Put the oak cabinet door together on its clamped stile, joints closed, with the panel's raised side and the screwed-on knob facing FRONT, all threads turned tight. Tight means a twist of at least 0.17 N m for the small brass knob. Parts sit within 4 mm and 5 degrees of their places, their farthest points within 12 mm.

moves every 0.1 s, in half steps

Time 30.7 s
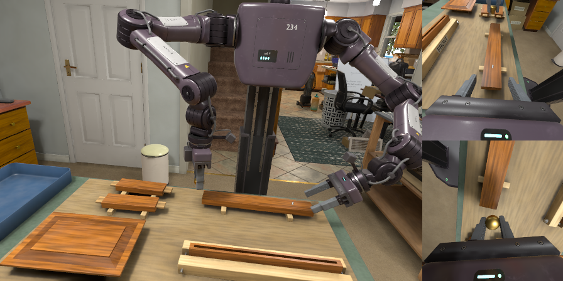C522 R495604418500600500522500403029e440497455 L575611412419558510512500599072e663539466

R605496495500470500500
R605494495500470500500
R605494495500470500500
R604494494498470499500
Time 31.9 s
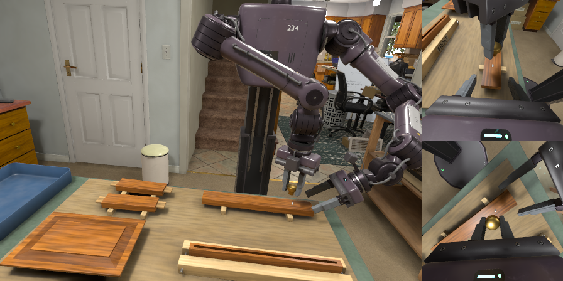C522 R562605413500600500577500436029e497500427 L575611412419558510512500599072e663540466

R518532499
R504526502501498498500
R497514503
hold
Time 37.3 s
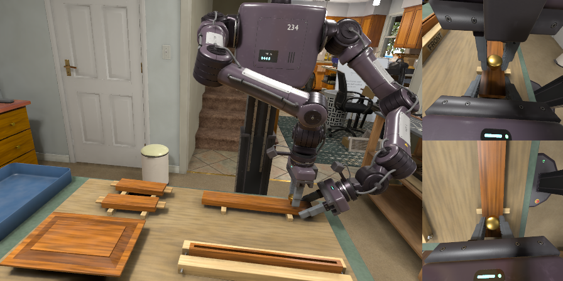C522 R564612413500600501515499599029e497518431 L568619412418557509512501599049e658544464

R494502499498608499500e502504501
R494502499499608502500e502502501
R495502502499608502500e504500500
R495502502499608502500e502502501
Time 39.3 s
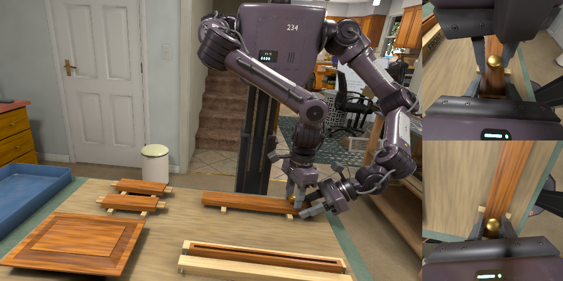C522 R564613413500600500466500594038e501507428 L568619412418557509512501599049e658544464

R497498503500392500500
R499498502500390500500
R499498502500390500500e527464499
R497498501500392500500
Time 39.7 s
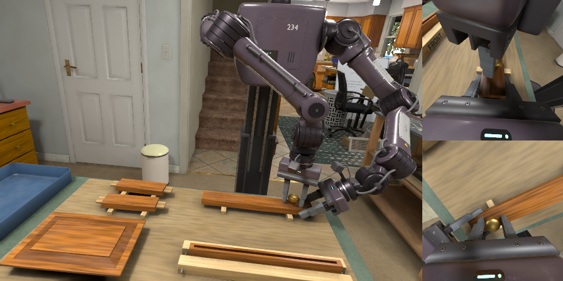C522 R564613413500600500407500537038e506498427 L568619412418557509512501599049e658544464

R499498502500392500500e510488502
R499498502500392500500e502504501
R497500503500392500500e502502501
R497500503500392500500e502500501
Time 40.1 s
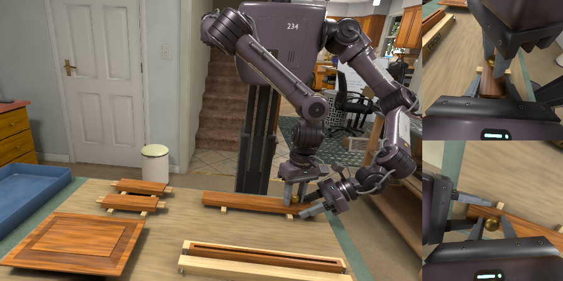C522 R563613413499600500410500456038e507496427 L568619412418557509512501599049e657544464

R499498502500392500500e503496499
R499498502501392498500e500500500 Le497504492
R499498502501390498500e500500500
R497500501500390500500e504504502
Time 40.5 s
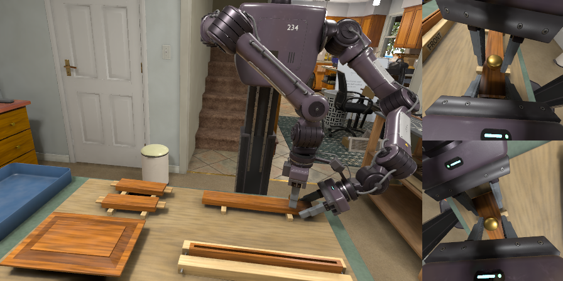C522 R564613413500600500473500404038e507495427 L568619412418557510512501599049e658544464

R498502505500392500500e502506501 Le494502493
R497498503500392500500e500504500
R497498501500390500486e502500501
R500498500500390500500e506498501
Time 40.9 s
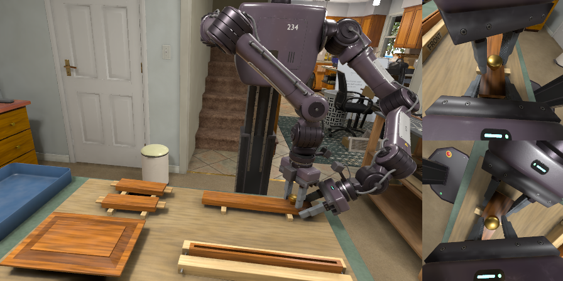C522 R563613413500600500553500415038e507496427 L568619412418557510512501599049e658544464

R498500504500398500500 Le496502494
R499496502500438500500e513488501
R497496501
R497498503500498500500
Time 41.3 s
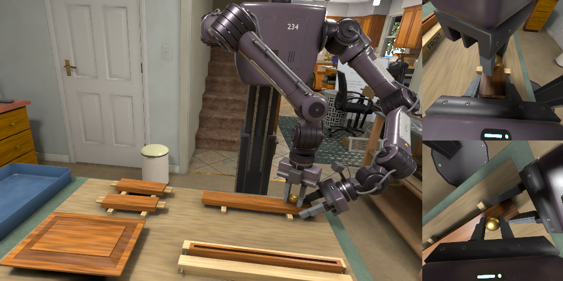C522 R564613413500600500581500441030e509494427 L568619412418557510512500599049e658543464

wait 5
R499494502
hold
hold
R499494502500546500500
R499494502500592500500
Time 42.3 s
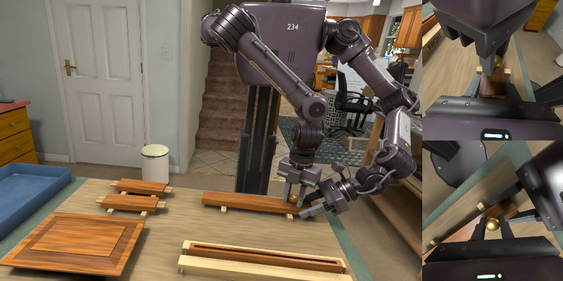C522 R564613413499600500572500430030e508495427 L568618412418557510512500599049e658543464

R497494501499608497500
R497494501499608497500
R499494502500608500500
R499494502500608500500
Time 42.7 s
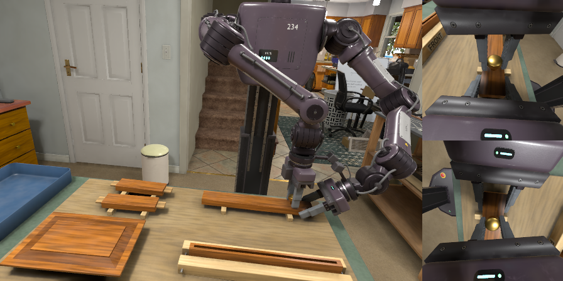C522 R563613413500600500497500400030e502504427 L568618412418557510512500599049e658543464

R499494502498610499500
R499496502498610499500
R497496501500608500500
R497494501500608500500
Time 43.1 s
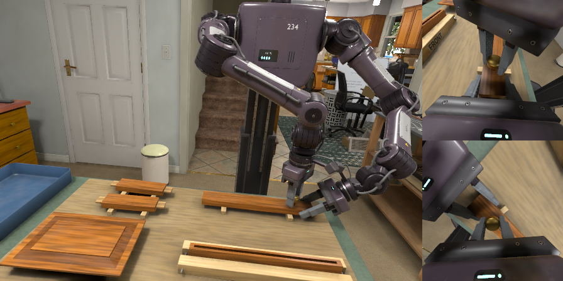C522 R564613413500600500424500435030e499512429 L568618412418557509512500599049e658543464

R498494499498608499500
R498496499498608499500
R497496501500610500500e495522506
R497496501500610500500e500504500
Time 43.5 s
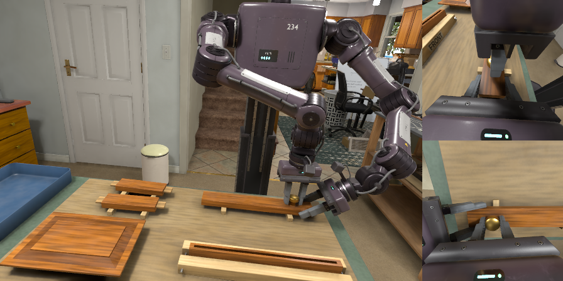C522 R564613413500600501401500514030e497519431 L568618412419557509511500599049e658544464

R498494499498608499500e503494497
R498494499497608501500e502500501
R496496500499608502500e503498499
R496496500500610500500e503498499
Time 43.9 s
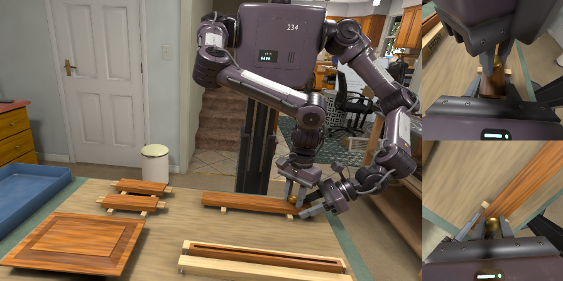C522 R564613413500600500444500583030e497519431 L568618412418557509512500599049e658544464

R496494500500610500500e501494498
R496494500499608502500e503496499
R496496500499608502500e502502501
R497496501500608500500e503496499
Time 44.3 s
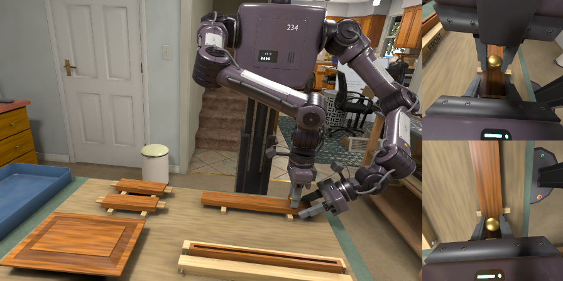C522 R564613413500600500524500597030e497519431 L568618412418557509512500599049e658544464

R495496502500608500500e502490496
R495494502499608502500e503498499
R497494503499608502500
R497496503500608500510
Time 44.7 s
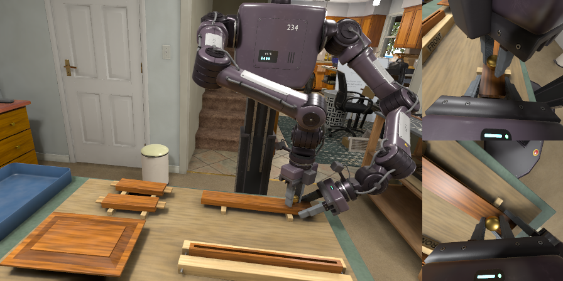C522 R564613413500600500588500548030e497520432 L568618412418557510512500599049e658544464

R497496503500610500509e498522510
R497496503500602500500
R498496504500562500500
R498496504500512500500
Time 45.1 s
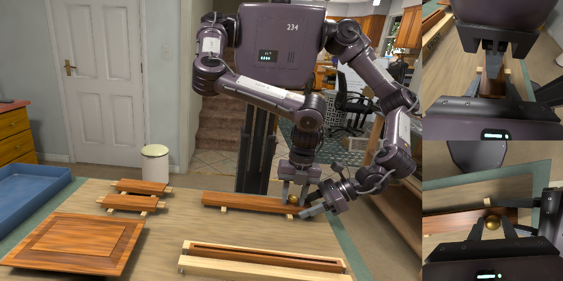C522 R563613413500600500598500481040e496525434 L568619412418557510512500599049e658544464

R498498504500456500500
R499500502500412500500
R501498503500394500500e510458483
R498498504500392500500e516448479
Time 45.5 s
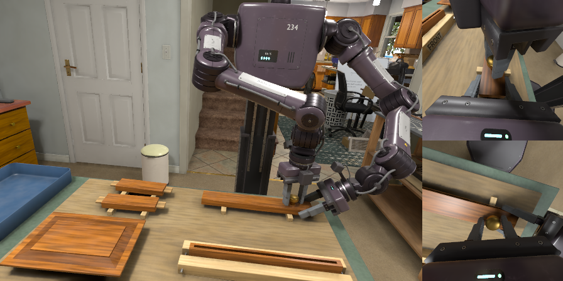C522 R564613413500600500594500534039e497520431 L568619412418557510512500599049e658544464

R497498501500390500500
R499498502500392500500e516466489
R498498504500392500500
R498498504500390500500
